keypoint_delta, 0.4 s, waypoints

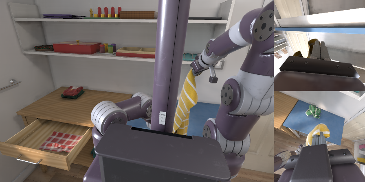R 297 226 717, 5 64 77, 93 -31 19, 5. L 224 725 766, 61 2 79, -76 -26 59, 7. Base. Camera 1537, 0 42 91, 100 -1 0

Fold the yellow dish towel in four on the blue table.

R517513502516500501507500499 L464427506493542502498545494
